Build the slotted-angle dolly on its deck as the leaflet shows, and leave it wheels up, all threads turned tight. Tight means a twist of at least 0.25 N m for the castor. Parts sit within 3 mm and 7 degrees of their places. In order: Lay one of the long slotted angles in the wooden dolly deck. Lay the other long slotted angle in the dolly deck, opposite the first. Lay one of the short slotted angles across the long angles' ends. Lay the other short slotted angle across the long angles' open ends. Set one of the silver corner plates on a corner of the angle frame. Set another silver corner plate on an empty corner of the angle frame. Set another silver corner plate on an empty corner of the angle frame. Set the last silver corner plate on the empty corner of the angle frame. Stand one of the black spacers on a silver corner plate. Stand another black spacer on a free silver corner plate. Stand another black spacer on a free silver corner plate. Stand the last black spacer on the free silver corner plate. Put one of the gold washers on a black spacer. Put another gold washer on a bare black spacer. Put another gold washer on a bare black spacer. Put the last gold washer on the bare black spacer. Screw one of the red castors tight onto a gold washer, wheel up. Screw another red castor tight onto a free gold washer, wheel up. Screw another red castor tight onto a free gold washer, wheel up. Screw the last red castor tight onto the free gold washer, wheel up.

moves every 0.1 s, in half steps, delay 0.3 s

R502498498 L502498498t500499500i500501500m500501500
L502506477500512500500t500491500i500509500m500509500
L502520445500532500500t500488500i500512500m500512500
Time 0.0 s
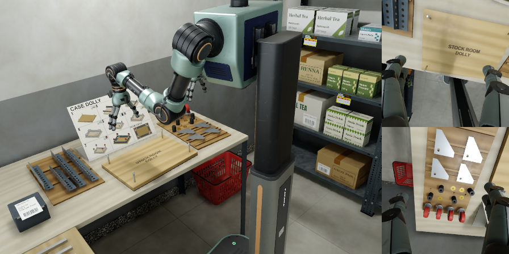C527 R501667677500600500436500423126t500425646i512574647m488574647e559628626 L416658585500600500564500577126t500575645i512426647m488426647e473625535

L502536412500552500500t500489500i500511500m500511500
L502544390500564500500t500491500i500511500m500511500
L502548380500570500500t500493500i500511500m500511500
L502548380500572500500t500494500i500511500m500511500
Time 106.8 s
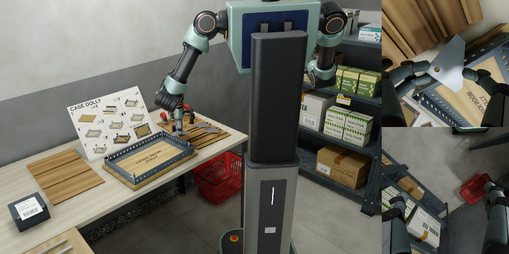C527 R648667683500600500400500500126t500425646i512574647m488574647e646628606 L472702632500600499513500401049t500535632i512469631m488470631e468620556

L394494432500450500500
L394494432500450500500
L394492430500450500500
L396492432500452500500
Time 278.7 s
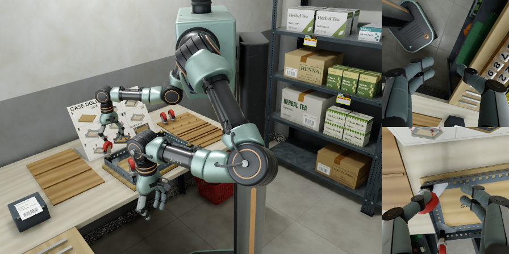C527 R395688600500600500578500563049t500468645i512534646m488534646e474629595 L461669445500600500446500416039t500529645i512473646m488473646e529604404

R454498449500444498500t500496501
R429498468500442500500t500495501
R417498503500442500500t500493501
R423498535500444500500t500493500
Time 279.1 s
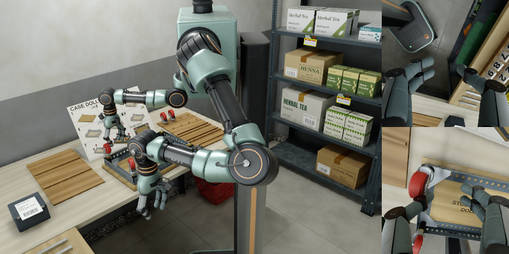C527 R398688591500600500547500588045t500472645i512534646m488534646e478632590 L461668445500600500446500416039t500529645i512473646m488473646e529604405

R448498560500446502500t500495500
R480500569500444502500t500497500
R517500560500446502500t500501500
R542498539500444502500
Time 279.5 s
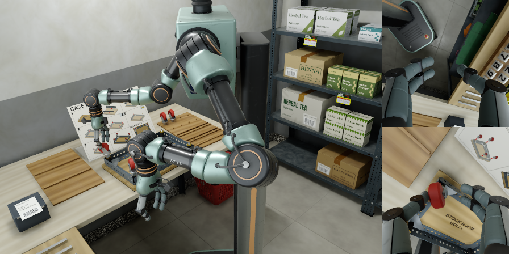C527 R381688595500600500502500600054t500462646i512534646m488534646e460623590 L460669444500600500446500416039t500529645i512473646m488473646e529604405

R557500502500442500500t500503500
R550500464500444500500t500502500
R525500434500444500500
R493500420500444500500
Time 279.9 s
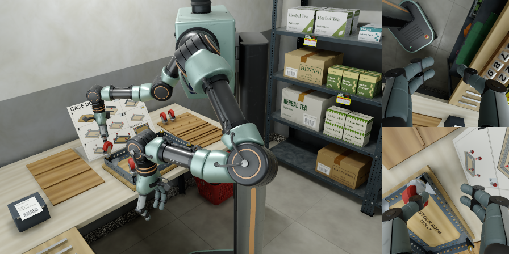C527 R385688603499600500467500594053t500464646i512534646m488534646e463624595 L461669445500600500446500416039t500529645i512473646m488473646e529604404

R458500426500444500500
R433500447500444500500t500498500
R426498483500444500500t500498500
R432498515500444500500
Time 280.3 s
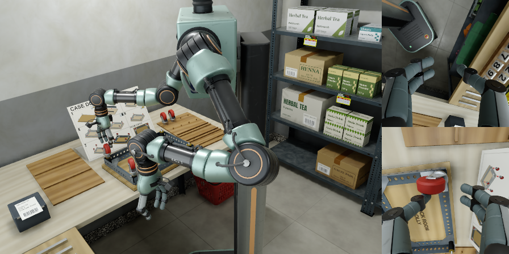C527 R388689590500600500432500573050t500466645i512534646m488534646e468628589 L461668445500600500446500416039t500529645i512473646m488473646e529604405

R457496542500444502500
R490498555500444502500t500503500
R529500548500444500500
R558500528500444500500t500502500
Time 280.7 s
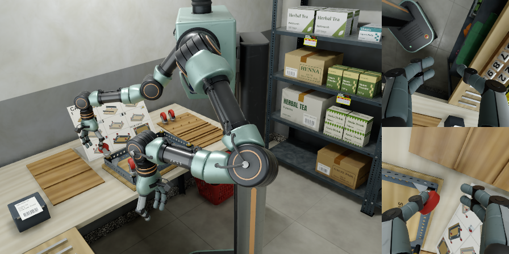C527 R372689588500600500406500535054t500462646i512534646m488534646e451616586 L460669444500600500446500416039t500529645i512473646m488473646e529604405

R572500491500446500500
R567500457500444500500t500498500
R542500427500444500500
R515500416500444500500t500497500
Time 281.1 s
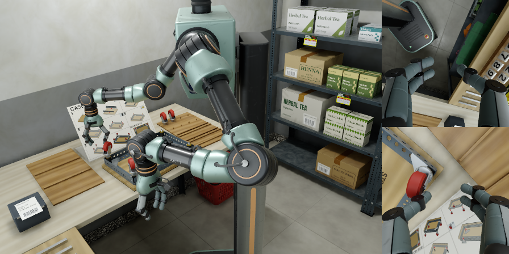C527 R379689595500600500400500501049t500467645i512534646m488534646e456620590 L461669445500600500446500416039t500529645i512473646m488473646e529604404

R482500422500444500500
R455498443500446500500t500499500
R445498478500444500500
R452498515500444500500t500502500
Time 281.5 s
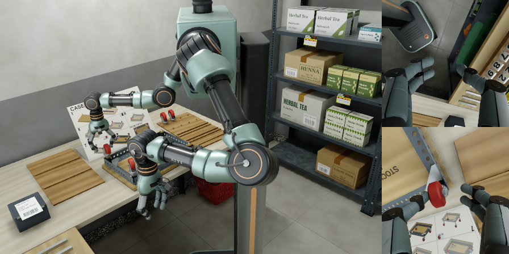C527 R386689580500600500408500461053t500464645i512534646m488534646e465627582 L461668445500600500446500416039t500529645i512473646m488473646e529604405

R474498546500444502500t500503500
R505500560498446502500
R545500557500444500500
R572500540500446500500
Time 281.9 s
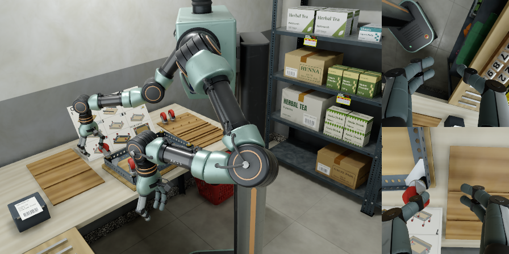C527 R375689577500600500431500427052t500464645i512534646m488534646e455620578 L461669444500600500446500416039t500529645i512473646m488473646e529604405

R581500509500448500500
R573500487500454500500t500497501
R552500472500464500500
R530500476500474500500
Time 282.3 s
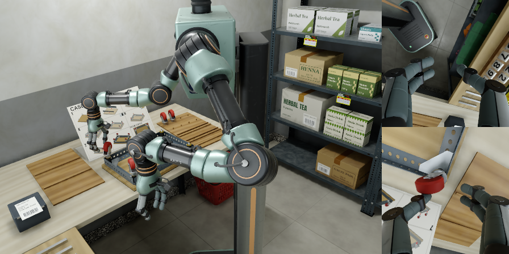C527 R384689587500600500465500406050t500467645i512534646m488534646e462625584 L461669445500600500446500416039t500529645i512473646m488473646e529604404

R506496499500488498500
R488494525
R483494532500500500500t500501499
R490496522t500501499
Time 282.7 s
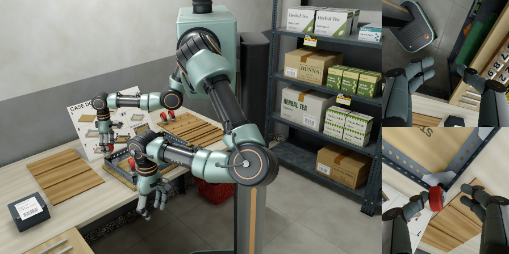C527 R393689582499600500489500401053t500463646i512534646m488534646e473630582 L461669444500600500446500416039t500529645i512473646m488473646e529604405

R498496511
R501496504
hold
hold
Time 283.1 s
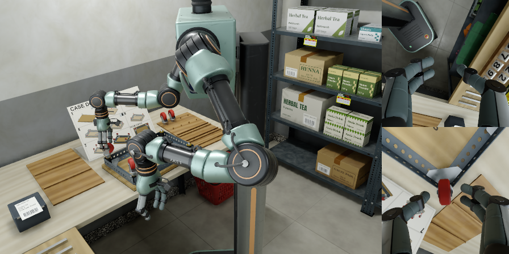C527 R391689587500600500489500401052t500464645i512534646m488534646e471629585 L461669445500600500446500416039t500529645i512473646m488473646e529604405

R500498500t500504500i500496500m500496500
R500498500500502500500t500512500i500488500m500488500
hold
R502498500500502500500t500512500i500488500m500488500
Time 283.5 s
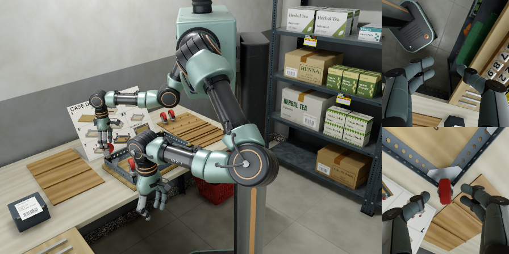C527 R391688587500600500489500401052t500465645i512534646m488534646e470629585 L461669444500600500446500416039t500529645i512473646m488473646e529604405

R502498500500502500500t500512500i500488500m500488500
R502500500500502500500t500512500i500488500m500488500
R502500502500504500500t500503499i500497499m500497499
Rt500509496i500495497m500494497
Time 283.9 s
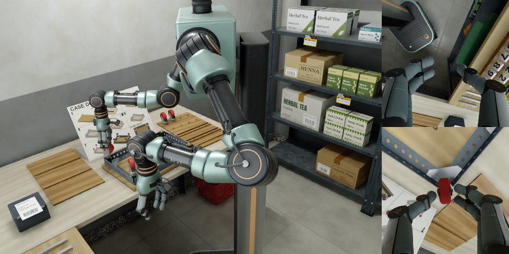C527 R390688587500600500487500401024t500479645i512520647m488520647e470629585 L461669445500600500446500416039t500529645i512473646m488473646e529604405

Rt500517491i500489494m500488494
R502498500500502500500t500521490i500485494m500484493
hold
R502496500500506500500t500521490i500485494m500483493
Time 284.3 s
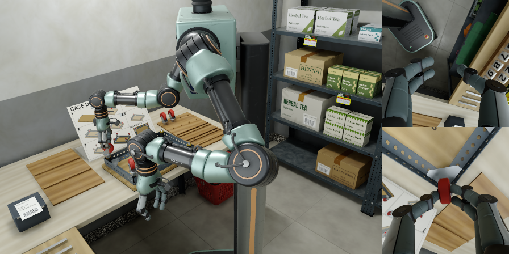C527 R390688587500600500486500401016t500483645i512515646m488516646e470629585 L461669445500600500446500416039t500529645i512473646m488473646e529604405

R502496498500522500500
R501496496500542500500
R499496494500564500500
R499496492500584500500
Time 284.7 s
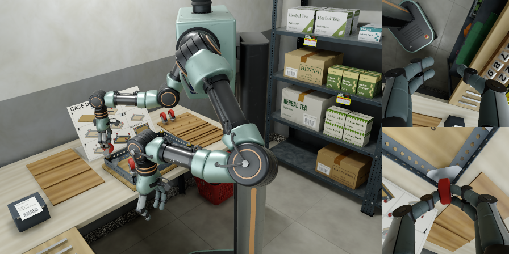C527 R390689587500600500482500402014t500484644i512515645m488516646e470629585 L461669445500600500446500416039t500529645i512473646m488473646e529604405

R497496492500594502500
R495496493500596502500
R493496495500596500500
R493496495500596500500
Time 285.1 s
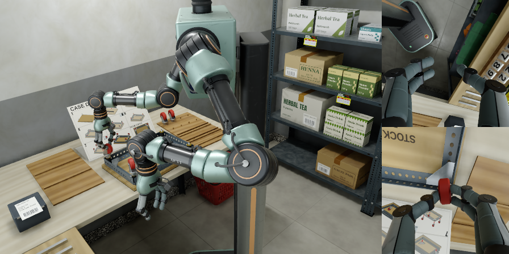C527 R390689585500600500436500423014t500484644i512515645m488515646e469629584 L461669445500600500446500416039t500529645i512473646m488473646e529604405

R491496498500596500500
R492496499500596500500
R492496501500596502500
R492496503500596502500
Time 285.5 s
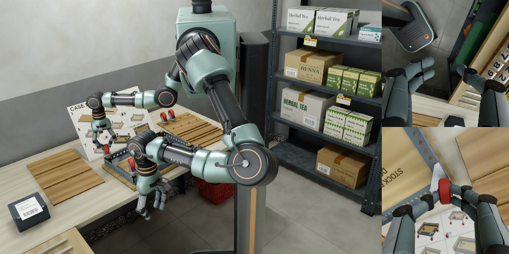C527 R388689584500600500402501482014t500484644i512515645m488516646e468628583 L461669445500600500446500416039t500529645i512473646m488473646e529604405

R492496503500584500500
R495496505500574500500
R495496505500568502500
R497496505500568502500
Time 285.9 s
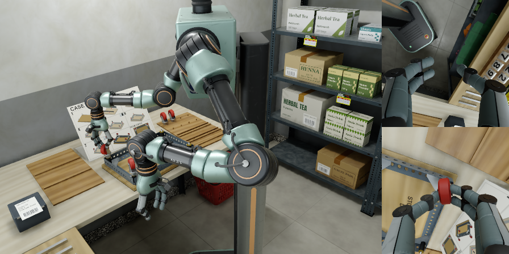C527 R386689585500600500412500548014t500484644i512514645m488516646e466627583 L461669445500600500446500416039t500529645i512473646m488473646e529604405

R497496507500570500500
R497496507500568500500
R498496509500568500500
R499496508500566500500
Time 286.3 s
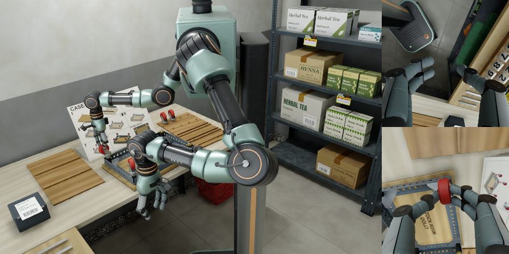C527 R385689586500600500446500584014t500484644i512514645m488516646e465626584 L461669445500600500446500416039t500529645i512473646m488473646e529604405

R499496508500568502500i500487495
R501496508500566502500
R501496508500550500500
R501498506500534500500
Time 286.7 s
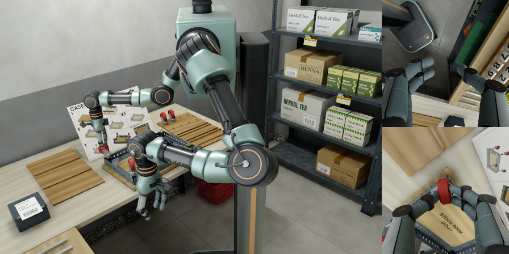C527 R385689587501600500491500600014t500484645i512514645m488516646e464626585 L461669444500600500446500416039t500529645i512473646m488473646e529604405

R501498506500528500500
R503496506500526500500
R503498506500524500500
R503498506500524500500
